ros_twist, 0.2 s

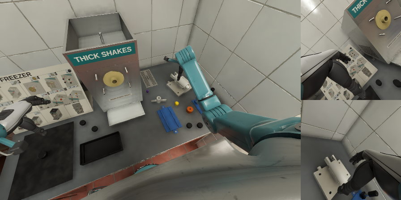R 555 -391 878, 6 -3 -100, 53 -84 6, 84, tips 15 -3 124, 24 96 125, 7 96 125. L 448 280 969, 31 -5 -95, -94 16 -31, 96, tips 15 12 123, 21 -106 124, 4 -106 125. Base. Camera 138 -25 1344, 53 -20 -82, -35 -94 0

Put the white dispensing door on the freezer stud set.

right_twist: {linear: {x: 0.064, y: -0.075, z: -0.057}, angular: {x: 0.10, y: 0.13, z: -0.67}}
right_gripper: {position: 0.084}
right_thumb: {thumb_x: 0.000, thumb_y: 0.000, thumb_z: 0.000}
right_index: {index_x: 0.000, index_y: 0.000, index_z: 0.000}
right_middle: {middle_x: 0.000, middle_y: 0.000, middle_z: 0.000}
left_twist: {linear: {x: 0.000, y: 0.000, z: 0.000}, angular: {x: 0.00, y: 0.00, z: 0.00}}
left_gripper: {position: 0.096}
left_thumb: {thumb_x: 0.000, thumb_y: 0.000, thumb_z: 0.000}
left_index: {index_x: 0.000, index_y: 0.000, index_z: 0.000}
left_middle: {middle_x: 0.000, middle_y: 0.000, middle_z: 0.000}
cmd_vel: {linear: {x: 0.000, y: 0.000}, angular: {z: 0.00}}
